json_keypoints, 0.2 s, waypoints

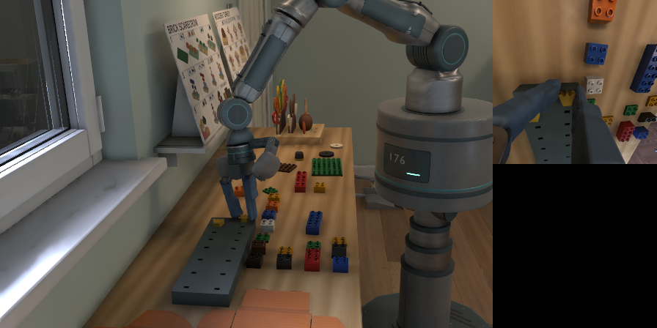R 631 -130 41, 1 18 -98, -38 91 16, 26. Base. Camera 1433 776 569, -63 -71 -31, -74 67 -4
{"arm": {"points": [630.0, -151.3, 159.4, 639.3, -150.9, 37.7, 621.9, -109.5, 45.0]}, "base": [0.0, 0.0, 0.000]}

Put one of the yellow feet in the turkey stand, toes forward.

{"arm": {"points": [629.5, -151.6, 173.7, 638.0, -149.1, 52.3, 622.4, -112.1, 58.8]}, "base": [0.1, 0.1, 0.000]}
